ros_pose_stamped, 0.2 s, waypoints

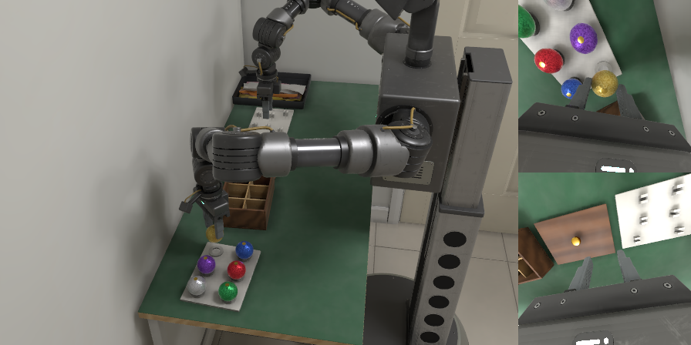R 496 -270 153, 0 0 -100, 2 -100 0, 45. L 535 263 93, 0 0 -100, 73 -68 0, 46. Base. Camera 140 1292 1120, 19 -77 -61, -98 -22 -4
right_pose: {position: {x: 0.4962, y: -0.2695, z: 0.1533}, orientation: {x: 1.000, y: 0.008, z: 0.002, w: 0.000}}
right_gripper: {position: 0.0450}
left_pose: {position: {x: 0.5352, y: 0.2627, z: 0.0933}, orientation: {x: 0.918, y: 0.397, z: 0.001, w: 0.002}}
left_gripper: {position: 0.0462}
base: {forward: 0.0000, left: 0.0000, turn_left: 0.000}

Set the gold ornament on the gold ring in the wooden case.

right_pose: {position: {x: 0.4962, y: -0.2698, z: 0.1532}, orientation: {x: 1.000, y: 0.008, z: 0.002, w: 0.000}}
left_pose: {position: {x: 0.5324, y: 0.2189, z: 0.1321}, orientation: {x: 0.918, y: 0.397, z: 0.000, w: 0.001}}
left_gripper: {position: 0.0441}
